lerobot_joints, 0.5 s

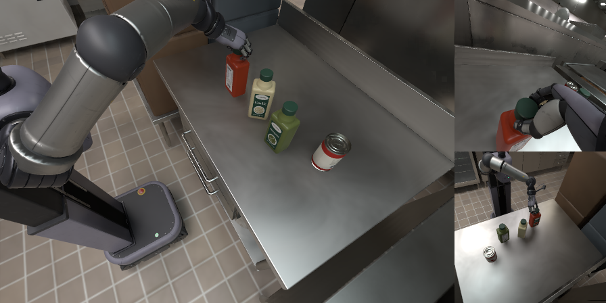R joints 133 7 49 77 -87 -60 126, 638 17 1106, 38 33 -87, 65 -76 0, 35, tips 13 15 104, 17 63 105, 3 63 105, -11 57 102. Torso joints 760. Camera 296 -507 1495, 27 45 -85, 87 -49 2
{"j1.pos": 132.7, "j2.pos": 6.9, "j3.pos": 48.9, "j4.pos": 77.4, "j5.pos": -87.1, "j6.pos": -59.8, "j7.pos": 126.3, "grip.pos": 43, "thumb_x.pos": 13.0, "thumb_y.pos": 15.4, "thumb_z.pos": 104.5, "index_x.pos": 16.7, "index_y.pos": 63.2, "index_z.pos": 105.3, "middle_x.pos": 2.6, "middle_y.pos": 62.6, "middle_z.pos": 105.1, "ring_x.pos": -11.0, "ring_y.pos": 57.3, "ring_z.pos": 102.3, "t1.pos": 760.1}

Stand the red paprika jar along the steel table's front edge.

{"j1.pos": 133.3, "j2.pos": 7.1, "j3.pos": 49.2, "j4.pos": 77.6, "j5.pos": -86.7, "j6.pos": -60.1, "j7.pos": 126.0, "grip.pos": 25, "thumb_x.pos": 17.1, "thumb_y.pos": 53.1, "thumb_z.pos": 89.2, "index_x.pos": 16.5, "index_y.pos": 37.2, "index_z.pos": 97.1, "middle_x.pos": 3.8, "middle_y.pos": 49.0, "middle_z.pos": 100.6, "ring_x.pos": -10.5, "ring_y.pos": 51.9, "ring_z.pos": 100.6, "t1.pos": 760.3}
